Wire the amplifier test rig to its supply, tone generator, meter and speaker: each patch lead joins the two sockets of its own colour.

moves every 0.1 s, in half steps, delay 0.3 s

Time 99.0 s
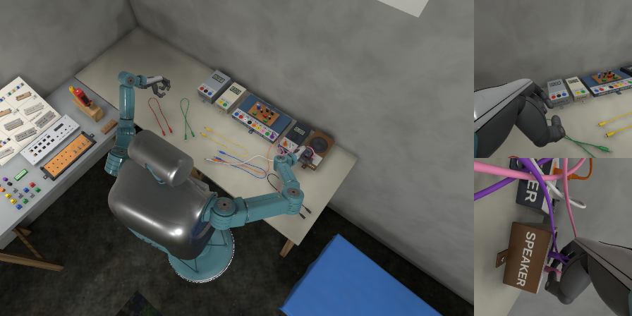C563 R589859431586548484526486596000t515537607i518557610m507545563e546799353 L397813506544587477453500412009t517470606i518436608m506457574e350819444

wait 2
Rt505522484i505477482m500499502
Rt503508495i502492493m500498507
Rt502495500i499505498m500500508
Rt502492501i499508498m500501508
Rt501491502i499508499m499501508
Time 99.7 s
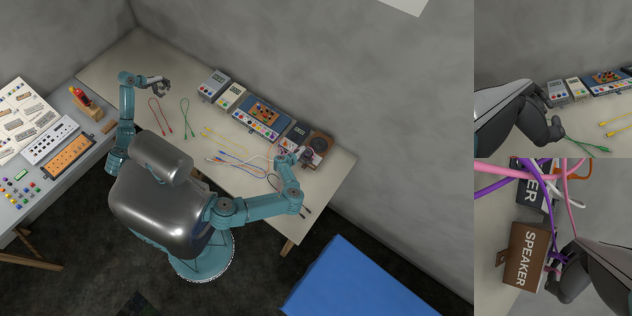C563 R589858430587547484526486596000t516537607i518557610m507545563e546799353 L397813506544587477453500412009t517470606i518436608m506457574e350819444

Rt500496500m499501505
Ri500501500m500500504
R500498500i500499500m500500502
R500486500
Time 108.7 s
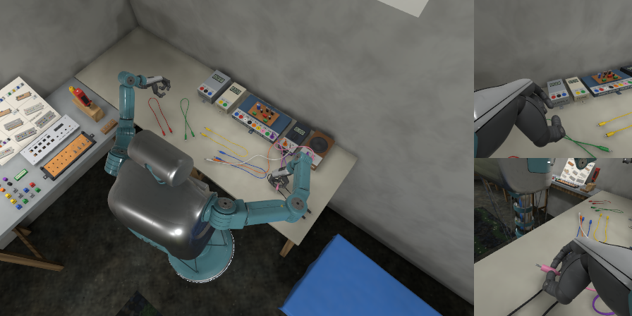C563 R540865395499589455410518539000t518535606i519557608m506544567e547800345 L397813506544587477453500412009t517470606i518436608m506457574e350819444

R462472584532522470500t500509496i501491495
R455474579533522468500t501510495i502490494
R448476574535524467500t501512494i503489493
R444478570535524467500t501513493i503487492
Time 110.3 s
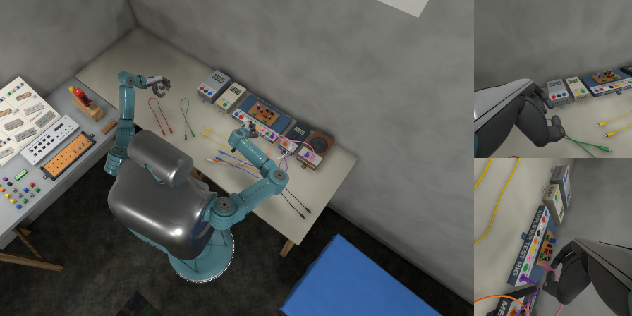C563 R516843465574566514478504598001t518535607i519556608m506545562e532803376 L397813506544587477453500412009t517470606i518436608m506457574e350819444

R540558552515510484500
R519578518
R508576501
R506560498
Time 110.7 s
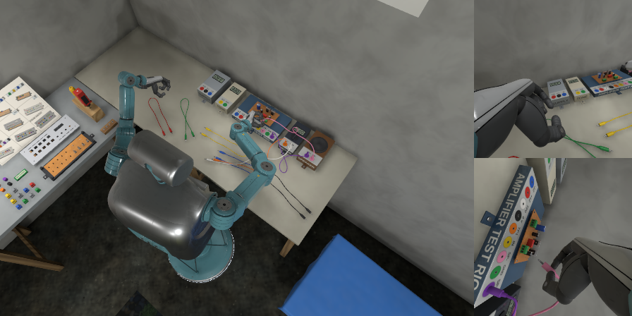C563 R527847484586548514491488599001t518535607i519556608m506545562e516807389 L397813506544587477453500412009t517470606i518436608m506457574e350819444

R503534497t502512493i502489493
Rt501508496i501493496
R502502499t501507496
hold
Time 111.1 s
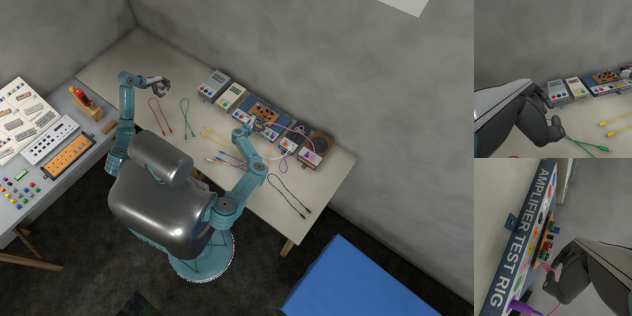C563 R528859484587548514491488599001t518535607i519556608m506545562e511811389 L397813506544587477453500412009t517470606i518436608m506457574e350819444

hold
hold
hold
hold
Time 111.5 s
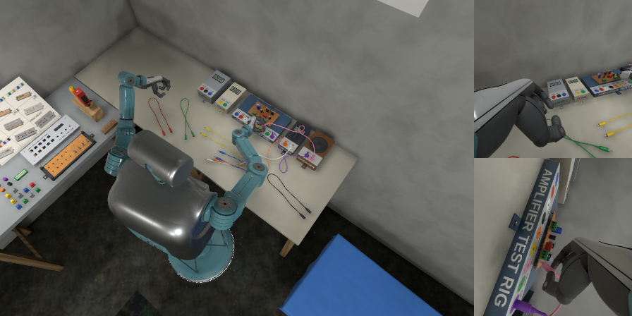C563 R528860484587548514491488599001t518535607i519556608m506545562e511812389 L397813506544587477453500412009t517470606i518436608m506457574e350819444

hold
hold
hold
R502502496
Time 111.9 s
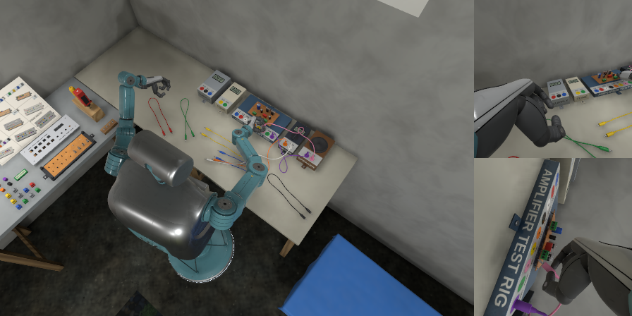C563 R528860484587548514491488599001t518535607i519556608m506545562e511812389 L397813506544587477453500412009t517470606i518436608m506457574e350819444

R505506490t501506497i501495497
R507508486t501505498
R507508486i501496498
R505506488t501504498m500500501
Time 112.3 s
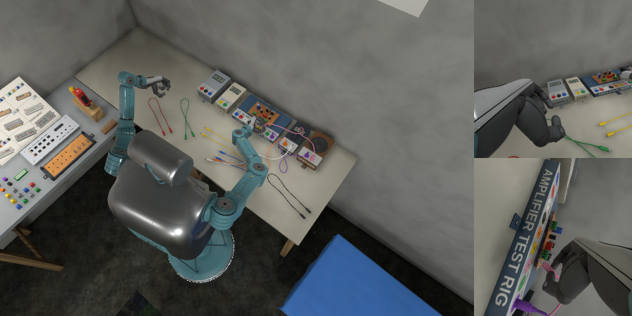C563 R528860483587548514491488599001t518535607i519556608m506545562e511812389 L397813506544587477453500412009t517470606i518436608m506457574e350819444

R505506490i501497498
R503508495
R502510499i500497498m500500501
R500508500m500499502
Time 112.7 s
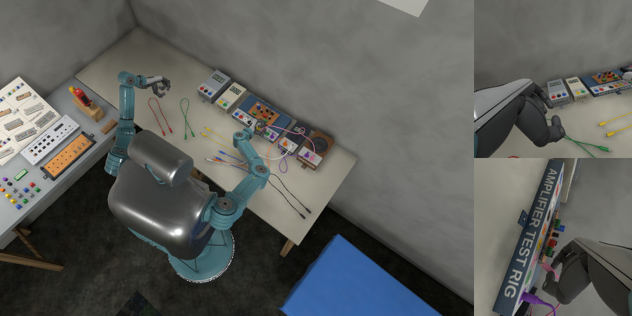C563 R529862480587548514491488599001t518534607i519556608m506545563e514813386 L397813506544587477453500412009t517470606i518436608m506457574e350819444

R499506498
R497504500t500503499
R496502501
R495500504m500500501
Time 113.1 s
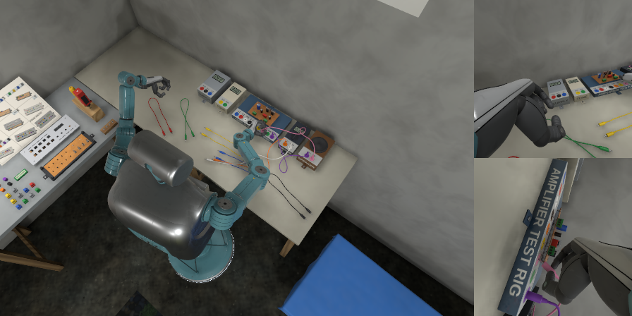C563 R530863480587548514491488599001t518534607i519556608m506544564e513814386 L397813506544587477453500412009t517470606i518436608m506457574e350819444

R494500502
R493500504
R493500504
R493502504
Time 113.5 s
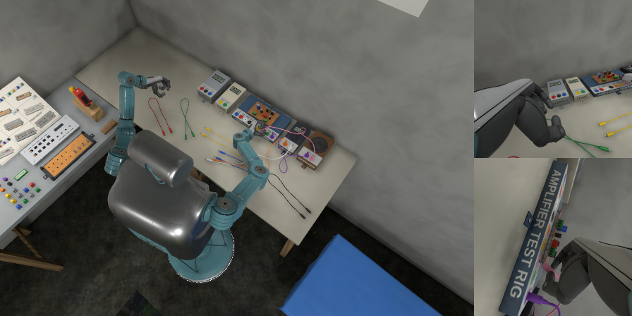C563 R529863480587548514491488599001t518534607i519556608m506544565e512814386 L397813506544587477453500412009t517470606i518436608m506457574e350819444

R493502504
R494502502
R494502502
hold
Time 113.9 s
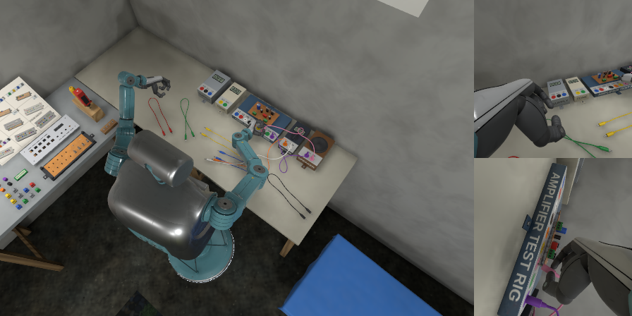C563 R528864481587548514491488599001t518534607i519556608m506544566e511814387 L397813506544587477453500412009t517470606i518436608m506457574e350819444

R497502503
hold
hold
Rt501504498
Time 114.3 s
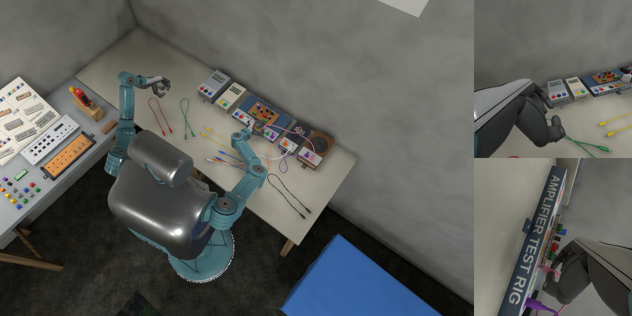C563 R527864481587548514491488599001t518534607i519557608m506544566e510814387 L397813506544587477453500412009t517470606i518436608m506457574e350819444

hold
hold
hold
hold
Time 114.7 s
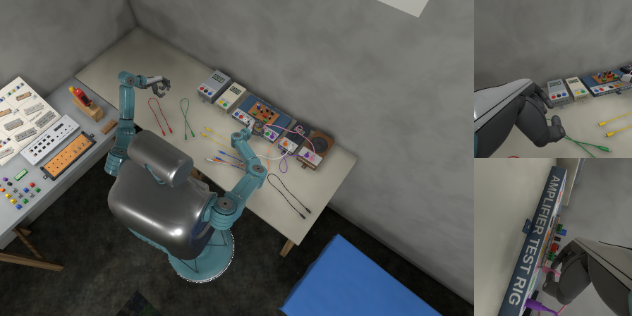C563 R526864481587548514491488599001t518534607i519557608m506544566e510814388 L397813506544587477453500412009t517470606i518436608m506457574e350819444

R497502500t501505498i501496498m500500501
R494506500t502509496i502492496
R494512500t502514493i502488493m500501500
R497516500t503519489i503484489m500501498
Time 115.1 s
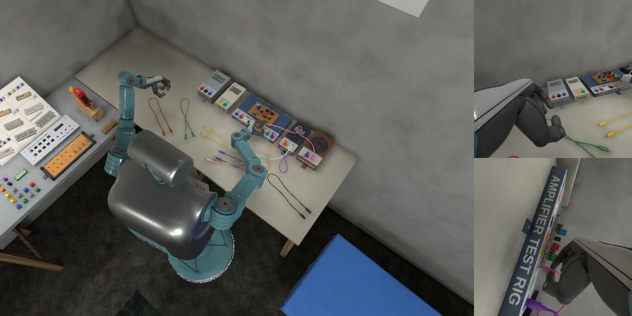C563 R526864481587548514491488599001t518534607i519557608m506544566e510814388 L397813506544587477453500412009t517470606i518436608m506457574e350819444

R500522497t504521487i501481486
R500524494t505523485i500479484m500500498
R502524496t506525482i504477480m500500498
R502524496t507528479i506475478
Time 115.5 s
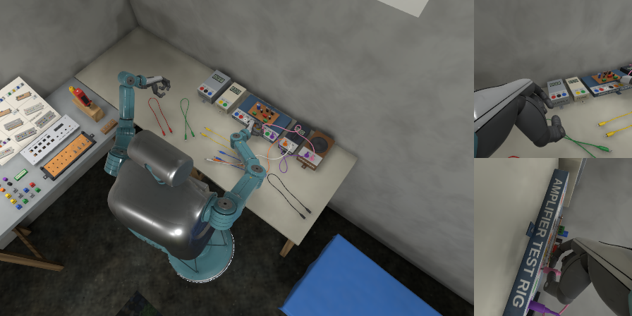C563 R525866481587548514491488599001t516535607i520557609m506545565e508816388 L397813506544587477453500412009t517470606i518436608m506457574e350819444

hold
Rt507528478
R505510496t506528477i506476480
hold
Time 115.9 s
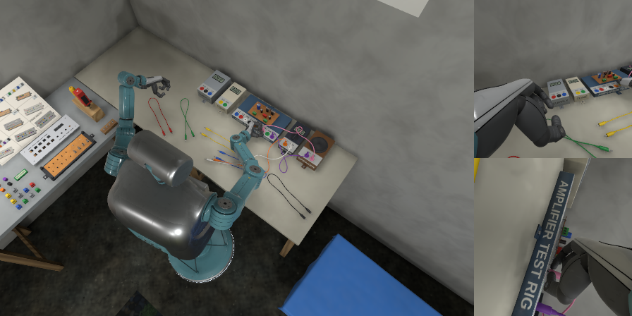C563 R525869481587547514491488599001t516535608i519557608m506545563e507817388 L397813506544587477453500412009t517470606i518436608m506457574e350819444

hold
hold
hold
Rt507529476i506476482
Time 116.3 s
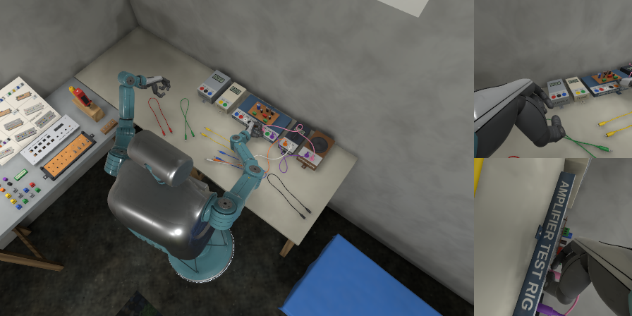C563 R525869481587547514491488599001t516535608i519556607m506545563e506817388 L397813506544587477453500412009t517470606i518436608m506457574e350819444

hold
hold
hold
hold
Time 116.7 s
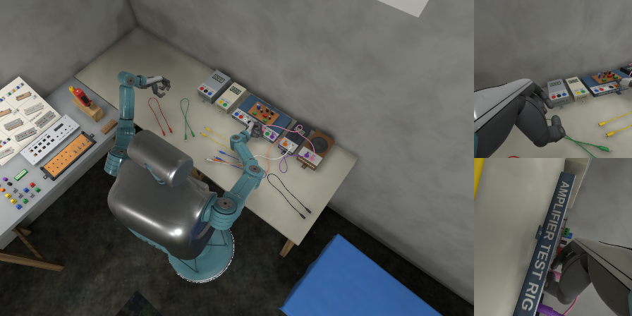C563 R525869481587547514491488599001t516535609i519556607m506545563e506817388 L397813506544587477453500412009t517470606i518436608m506457574e350819444

hold
R506510492t507529475i506477483
R508510491
R505512490
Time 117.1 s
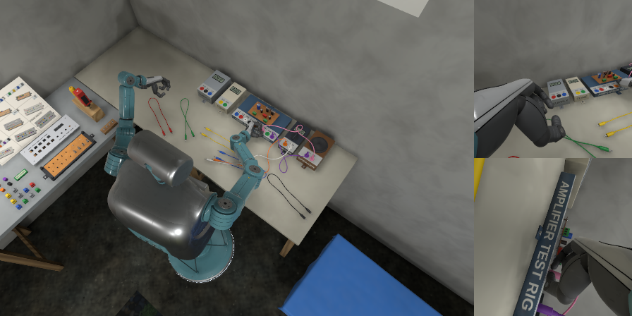C563 R525869481587547514491488599001t516535609i519556607m506545563e506817388 L397813506544587477453500412009t517470606i518436608m506457574e350819444

R503512495
R505512496
R509512498
R510514496
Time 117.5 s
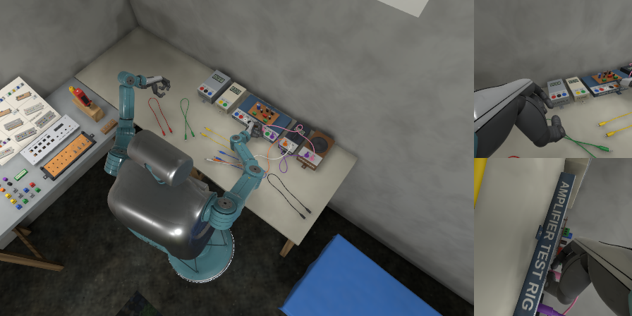C563 R525869481587547514490488599001t516535609i519556607m506545563e507817388 L397813506544587477453500412009t517470606i518436608m506457574e350819444

R513514494
R510514494t508529474i506477485
R508514493
hold
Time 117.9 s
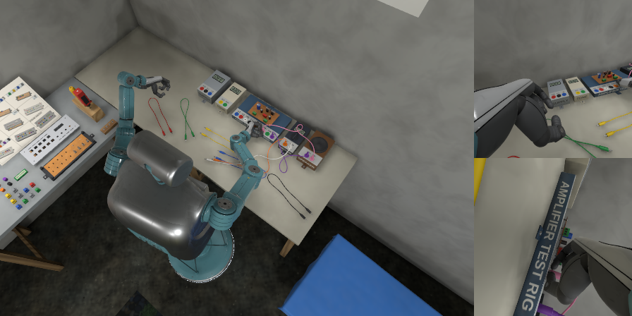C563 R525869481587547514490488599000t516535609i519556606m506545563e506817388 L397813506544587477453500412009t517470606i518436608m506457574e350819444

hold
R508510493
R508506493
R508500493e510494499
R508496493
Rt508529472i505477485
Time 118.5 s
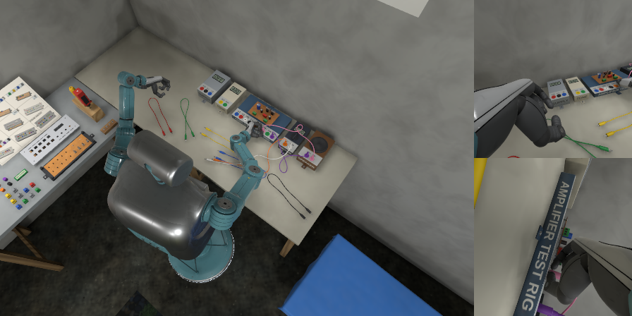C563 R525869481587548514490488599000t516535609i519556607m506545563e506817388 L397813506544587477453500412009t517470606i518436608m506457574e350819444

R508500493
hold
hold
hold
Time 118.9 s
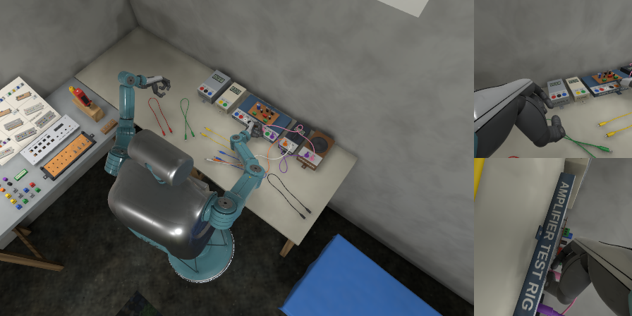C563 R525869481587548514490489599000t516535609i519556607m506545563e507816388 L397813506544587477453500412009t517470606i518436608m506457574e350819444

R509498495t504517488i502487493
R509492495t500499500i500499500
R510468496i500501500
R511446498t500498500i500501500
R510458499t500497500i500502499
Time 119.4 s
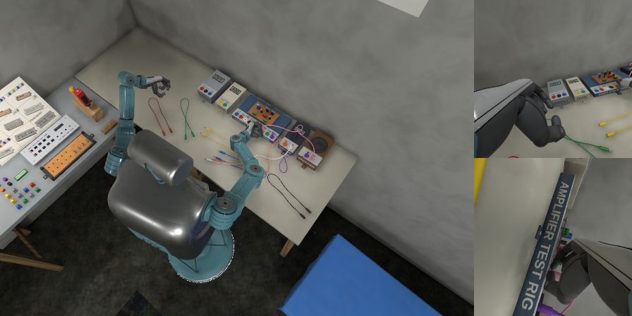C563 R525869481587548514490488599000t517536608i519557608m506545563e508816388 L397813506544587477453500412009t517470606i518436608m506457574e350819444

R503484500t500497500i500502499
Rt500494499i499506500m500499504
Rt500496499i499504501m500499506
Rt500505499i499497501m500499511
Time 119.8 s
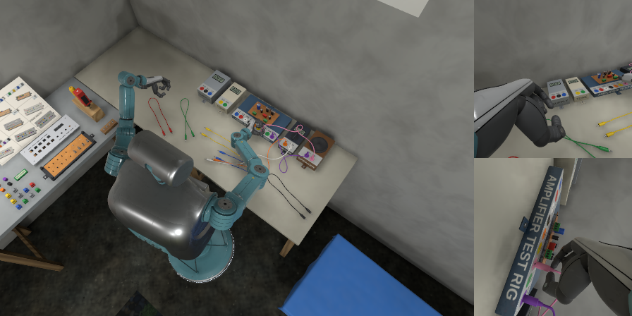C563 R526862480587548514491488599004t517533608i519559607m506545563e512813387 L397813506544587477453500412009t517470606i518436608m506457574e350819444

R500498500t501506499
R500496500i500495500
Rt500503499i501494499
Rt500501500i501494500
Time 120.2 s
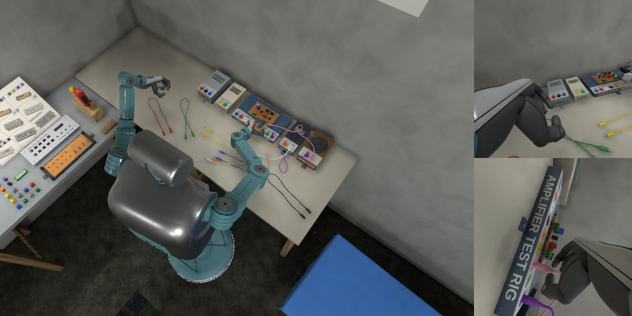C563 R526862481587548514491488599004t517532607i518561608m506543572e512813387 L397813506544587477453500412009t517470606i518436608m506457574e350819444

Rt500501500i501495500
Rt500502500i500501500
Rt500503500
Rt500504500
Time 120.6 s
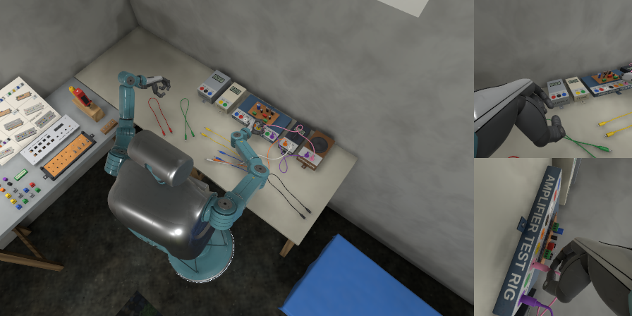C563 R526861481587548514491488599000t518536606i519554609m506543574e512813387 L397813506544587477453500412009t517470606i518436608m506457574e350819444

Rt500504500
Rt500503498i500495498m500500499
R500502500m500500498
R500508500
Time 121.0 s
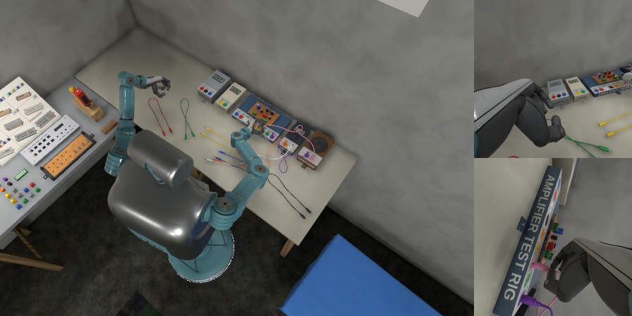C563 R526861481587548514491488599000t518540607i519556609m506544575e512813387 L397813506544587477453500412009t517470606i518436608m506457574e350819444

R500514500t501504498i501495498m500500498
R499520498i501494497m500500498
R500522497t501505497
R500528494
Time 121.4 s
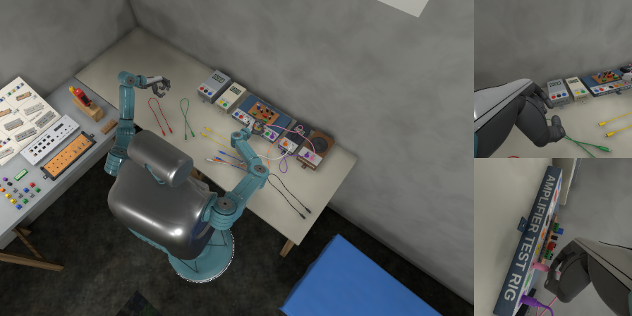C563 R526861481587548514491488599000t517539606i519555608m506544573e512813387 L397813506544587477453500412009t517470606i518436608m506457574e350819444

R502528493t502506497i502492496m500500499
R502534493
R502538493t502507496i502491495m500500499
hold
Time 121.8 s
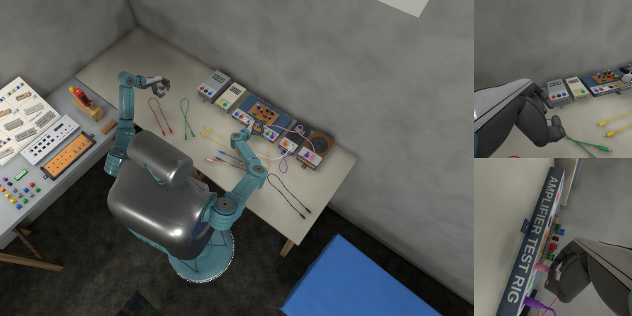C563 R526863481587547514491487599000t517539606i518556608m506544571e511814387 L397813505544587477453500412009t517470606i518436608m506457574e350819444

Rt502508496i502490495m500500499
hold
R500540494t501509496i501488494m500500499
Rt501510495
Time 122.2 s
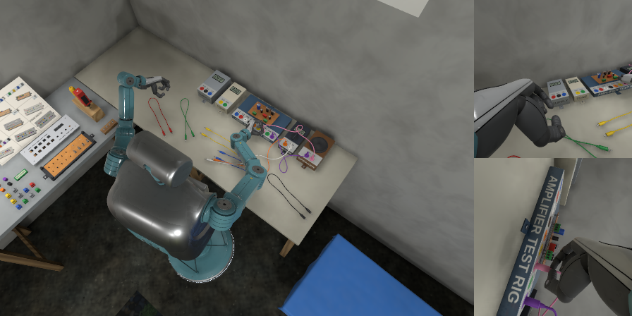C563 R526863481587546515491486599000t517539605i519556608m507544570e510815387 L397813505544587477453500412009t517470606i518436608m506457574e350819444

hold
R499542493t501512494i499488493m500500499
R498530491
R499514493t502513494i501487493
R500500494
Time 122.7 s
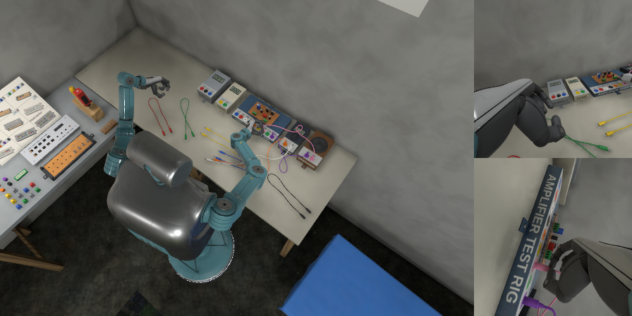C563 R526862481587547515491485599000t518538605i522556608m507544569e510815387 L397813505544587477453500412009t517470606i518436608m506457574e350819444

R500492494t503513492i503485491
hold
R502498499t503514491i504484489m500500499
hold
